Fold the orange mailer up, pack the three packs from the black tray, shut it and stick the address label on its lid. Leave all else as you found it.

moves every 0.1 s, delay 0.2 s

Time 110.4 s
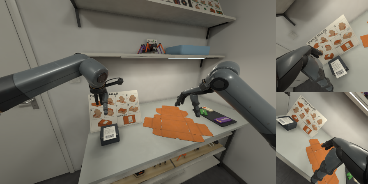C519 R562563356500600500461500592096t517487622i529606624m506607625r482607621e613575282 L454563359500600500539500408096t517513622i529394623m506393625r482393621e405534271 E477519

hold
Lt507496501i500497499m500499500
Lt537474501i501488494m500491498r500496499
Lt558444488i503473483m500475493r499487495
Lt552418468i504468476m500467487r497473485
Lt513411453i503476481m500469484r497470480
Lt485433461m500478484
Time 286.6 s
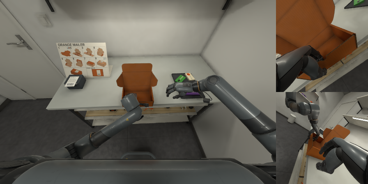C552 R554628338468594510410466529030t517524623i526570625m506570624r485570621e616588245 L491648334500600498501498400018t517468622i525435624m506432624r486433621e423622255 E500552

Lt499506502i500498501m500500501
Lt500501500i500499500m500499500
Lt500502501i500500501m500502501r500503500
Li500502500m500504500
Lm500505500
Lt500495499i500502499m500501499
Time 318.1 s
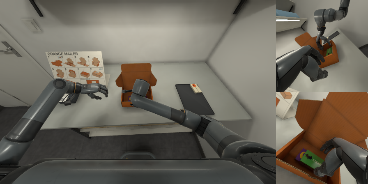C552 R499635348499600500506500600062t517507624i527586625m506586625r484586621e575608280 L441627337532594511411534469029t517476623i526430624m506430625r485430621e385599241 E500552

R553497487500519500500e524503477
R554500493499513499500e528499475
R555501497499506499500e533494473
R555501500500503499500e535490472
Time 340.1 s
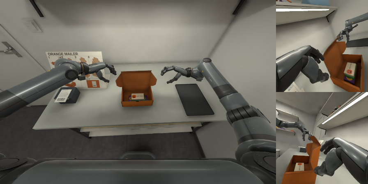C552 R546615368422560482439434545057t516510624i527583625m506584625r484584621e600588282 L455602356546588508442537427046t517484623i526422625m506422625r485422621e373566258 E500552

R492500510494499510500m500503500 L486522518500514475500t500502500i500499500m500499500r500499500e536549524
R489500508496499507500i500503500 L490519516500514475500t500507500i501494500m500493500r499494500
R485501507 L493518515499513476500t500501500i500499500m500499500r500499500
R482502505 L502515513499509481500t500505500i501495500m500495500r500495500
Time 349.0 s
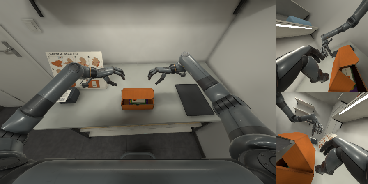C552 R526622368447582477415451519047t517515624i526578625m506578625r485577621e589585292 L469606350552585509422552465048t517485624i526421625m506419625r485421621e383589263 E500552

R498505504512498493500t500504500i499494500m500495500r500495500 L513495489501481500500t500502500i500499500m500502500
R497506504511498494500t500505500i499494500m500495500r500495500 L515497487500481500500t500502500
R497507504509498494500i499494500m500495500r500495500 L517497486500480500500i500499500m500501500e527550484
R490513504506499496500t500505500i500495500m500495500r500495500 L519498486499478501500e542562485
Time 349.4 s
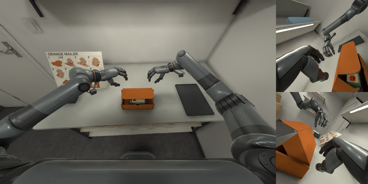C552 R525625371460591493408460507034t517521624i526571625m506572625r485571621e591583292 L474603347540587527428549451044t517482624i526423625m506421625r485421621e379585256 E500552

R481520504t500505500i500495500m500494500r500495500 L521499486499475501500e551557490
R476525504t500505500m500495500 L524499487499473501500e555548498
R475528502t500505499i500496499m500498499 L527500488499473501500e557538506
R479531499t501511497i499493498m500497499r500499500 L531502490499473501500
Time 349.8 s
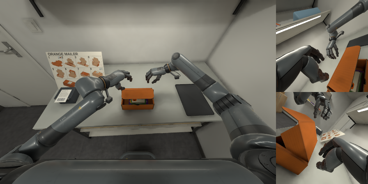C552 R521631373466594501406466501021t517527624i525564625m506565625r486565621e589585293 L482602341529588538447548430046t517484624i526422625m506422625r485421621e394608251 E500552

R484532496t500501500i500500499m500499500 L535503491499473501500
R491524493i500502500 L539504492498473502500
R496512490i500504501 L542504493498475502500e563504528
R499505492 L530502495499483501500e540498523
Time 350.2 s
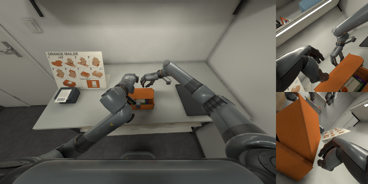C552 R512643373466594500406466501009t517535623i525559624m506562624r486563621e581590295 L493602337514588545476547415046t517484624i526422625m506422625r485421621e420621254 E500552

R500501497 L512501498e515498511
hold
hold
hold
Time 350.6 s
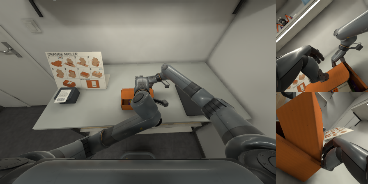C552 R510648370465594501406465502014t517531624i525563625m506562625r486563621e581592293 L505603334499589546502546411046t517484624i526422625m506422625r485421621e437622263 E500552

hold
hold
R501499499 L500501500
Ri500499500
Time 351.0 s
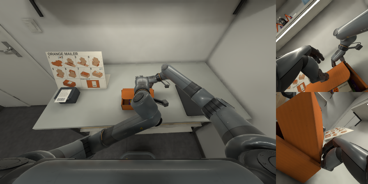C552 R510647370465594501406465502014t517531624i525562625m506562625r486563621e581592293 L505603334499589546502546411046t517484624i526422625m506422625r485421621e438622263 E500552

hold
hold
L500508499e491498501
L499516498e485499498
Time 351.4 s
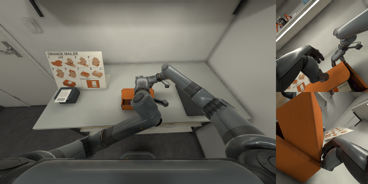C552 R511647370466594501406466502014t517531624i525562625m506562625r486563621e582592293 L506603334499589546502546411046t517484624i526422625m506422625r485421621e438622263 E500552

L498519496500501500500e487501493
L499520495e489503491
Ri500501500 L500520497
L500520500
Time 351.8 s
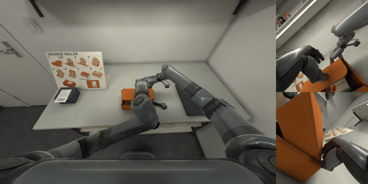C552 R511647370466594501406465502014t517531624i525561625m506562625r486563621e582592293 L505609333500589546501546411046t517484624i526422625m506422625r485421621e433622262 E500552

L499519503
L499519506
L499519509
L499518511
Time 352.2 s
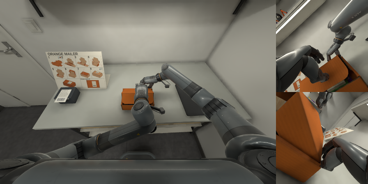C552 R511647370465594501406465502014t517531624i525562624m506562625r486563621e582592293 L505617333500589545501545411047t517485624i526422625m506422625r485421621e430623258 E500552

L499517513t500497500
L499514514
L499508510t501495500
Ri500500501 Lt501494500
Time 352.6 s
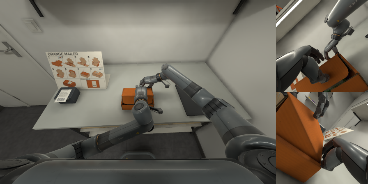C552 R511647370466594501406466502014t517531624i525562624m506562625r486563621e582592293 L505625337500589545501545411050t516488624i526422625m506422625r485421621e428623258 E500552

L500501503t501493500
hold
Lt501493500
L500500501t501493500
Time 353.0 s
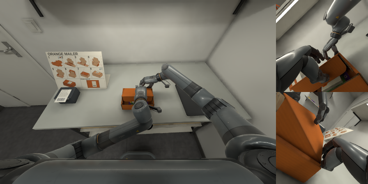C552 R511647370466594501406466502015t517531624i525562625m506562625r486563621e582592293 L505627339500589545501545411049t517487624i526422625m506422625r485421621e428622258 E500552

Ri500500499 Lt501493499
Lt501493499
L500502499504500500500t500497500i500501500m500501500r500505500
L500507493510500500500t500491499i500505499m500503499r501506500e489498495
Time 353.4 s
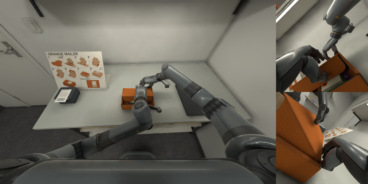C552 R511647370466594501406465502014t517531624i525562625m506562625r486563621e582592293 L505627339500589545501545411047t517485624i526422625m506422625r485421621e428622258 E500552

L500511489511500500500t500500501i500501500m500501500r500501500
L500513489r500498500
L500510491497500500500t500505500i500497500m500497500r499494499
L499505495490500500500i500497500
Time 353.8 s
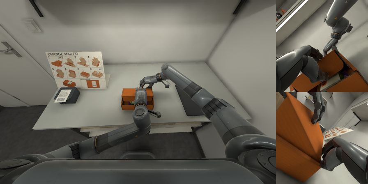C552 R511647370465594501406465502014t517531624i525562624m506562625r486563621e582592293 L505629337500584554501554416044t517483623i526423624m506422624r485424622e424622256 E500552

L498502496485500500500t500504499i500496500m500496499r499493499
R500500500 L497502496483500500500t500503499i500497500m500497499r500496500
L497504496483500500500t500505500i500495500m500495500r500496500
L498509495484500500500t500503500i500496500e510501502
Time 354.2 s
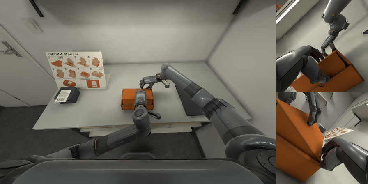C552 R510647370465594501406465501014t517531624i525562625m506562625r486563621e582592293 L505632334500588547501547412055t517489624i527418625m506417625r484419621e426623254 E500552

L499513494487499500500e507501501
L499516496491499500500
L500515498495500499500i500502500m500502500
Lm500504500
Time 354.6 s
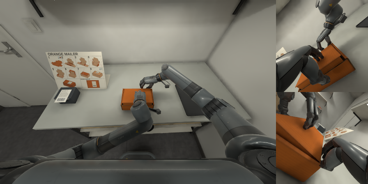C552 R511647370465594501406465502014t517531624i525562625m506562625r486563621e582592293 L504636331500598522501522402066t517493623i527412625m506410624r484414621e430624254 E500552

L500503499499500500500
L500503500i500502500m500506500
hold
R504493503t500499500i500501500m500502500r500501500 L500495500500500500500t500499500i500502500
R511480509 L499478499502501499500t500495500i500503500m500501500
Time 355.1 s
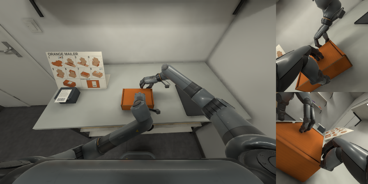C552 R511647370465594501406465502014t517531624i525562625m506562625r486563621e582592293 L504639330500598518501518402066t517493623i527413625m506410624r484414621e430624253 E500552

R519469509500501500500t500496500i500504500m500505500r500504500 L495466499506503498500t501488500i500506500m500501500r500502500
R526466502t500496500i500504500r500504500e523484496 L487470498512506497500t501480499i499510500m500503500
R524469492499503495500 L476477497516507496500t500499500i500502500m500505500r500504500
R512472486498506486500 L465481496517508496500i500499500m500501500e444486476
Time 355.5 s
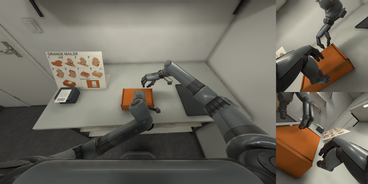C552 R515640372466594501406466502018t517530624i525564624m506564625r486564621e585589293 L503631330502597522499523403058t517489623i527416625m506413624r484414621e429624253 E500552

R502476481497509480500 L456483496517508496500t499508500i500499500m500504500r500504500e437477469
R499479479497510478500 L450485496516507496500t500503500e437467460
R500483476496510478500 L447488496515507496500t500499500i500503500m500505500r500503500e442459453
R501487472496510477500 L447490495514507496500t500497500i500501500m500499500e451454449
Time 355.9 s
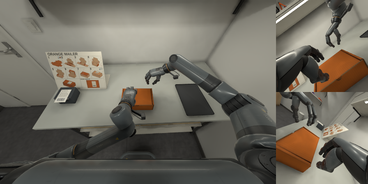C552 R522628369479598501403479509024t516527624i525567625m506567625r486567621e596579290 L491622330510590542491543410051t517485623i527419625m506416624r484418621e406618244 E500552

R501491476497508482500 L448491495514506497500t501489499i500505499m500501500r500503500e467457445
R500495488499504491500 L448491496514506497500t500498500i500502500m500503500e492470437
L453495496511506497500t500494500i500504500r500503500e518492435
L465500497507504498500t499502501i500501501m500501501r500501500e540514444
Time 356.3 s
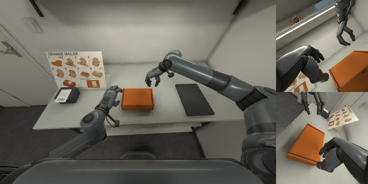C552 R524621357515599496404515525024t516527624i525567625m506567625r486567621e601570290 L467615329521576561486565425046t517483623i526422624m506419624r485421621e386599222 E500552

L473503498505502499500t500499500i500501500m500500501r500502500
L475503498504502499500t500502500m500502500
L474502497504502499500t500500501i500501500
L465499497507503498500t500499500m500501499r500502500
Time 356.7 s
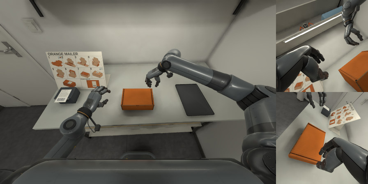C552 R524621356517598496405518526024t516527624i525567625m506567625r486567621e602569290 L452613328528567569483574435040t517480623i526425625m506422625r485423621e402603198 E500552

L453498496510505497500t500493499i500504499m500501499r500503500
L448499495512506496500t500498500i500502500m500504500
R500500500 L447499495513506496500t500494499i500503500m500502500r500503500
L446499495514506496500t500502501i500499501m500500501r500501500
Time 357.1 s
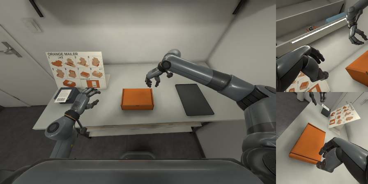C552 R523621356517598496405517526024t516527624i525567625m506567625r486567621e601569290 L435613327534558574482582445037t517479624i526426625m506424624r485426621e422611193 E500552

L446500495514505496500t500500501i500502500m500503500r500502500
L448502494509497498500t500496499i500503499m500502500
L450504493503486499500t500499500i500502500m500501500r500500501
L453509492499479500500m500502500r500501500
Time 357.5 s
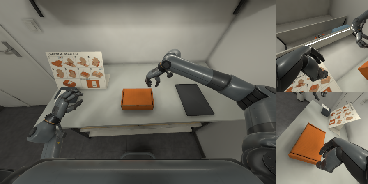C552 R524621356517598496405517526024t516527624i525567625m506567625r486567621e601569290 L412612324544539581483592465034t517477624i526428625m506426625r485428621e422616202 E500552

L455514492498476501500e514499491
L456520492497475501500t500502500r500501500e510497489
L457524493496475501500t500501500e512500494
L459527493496475501500e520506505
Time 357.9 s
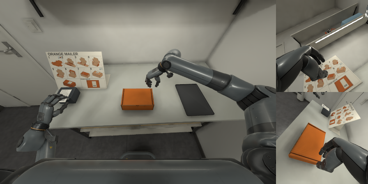C552 R524621356517598496405517526024t516527624i525567625m506567625r486567621e601569290 L390616322520537591493593464030t517475624i526430625m506429624r485430621e426617201 E500552

L461527494497476500500
L475518496498484500500
L491508499
L499502501499498500500
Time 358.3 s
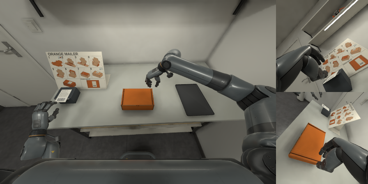C552 R524621356517598496405517526024t516527624i525567625m506567625r486567621e601569290 L370627318486541590507591459030t517476624i526430625m506430624r485430621e434619202 E500552

hold
hold
hold
L500499500
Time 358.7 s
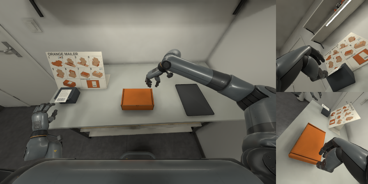C552 R524621356517598496405517526024t516527624i525567625m506567625r486567621e601569290 L367629318481542589509591459030t517476624i526430625m506430624r485430621e436620203 E500552

L499499500
R499500500 L498498500
hold
R499500500
hold
